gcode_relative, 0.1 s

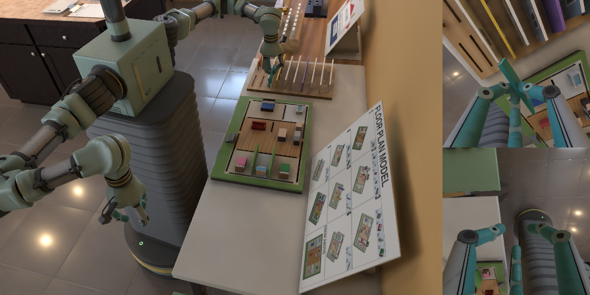R 281 -431 210, 0 0 -100, -91 42 0, 44, tips 0 -30 147, 26 15 147, -26 15 147. L 394 461 136, 3 3 -100, 99 10 4, 1, tips 0 11 145, 5 -5 144, -5 -5 144. Base. Camera 726 -774 928, -32 64 -70, 92 38 -8

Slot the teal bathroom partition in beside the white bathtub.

T1 G91 G1 X0.0 Y0.0 Z0.0 A0.0 B0.0 C0.0 S43.6
T2 G91 G1 X16.3 Y-20.9 Z-0.1 A0.3 B0.1 C0.2 S24.3
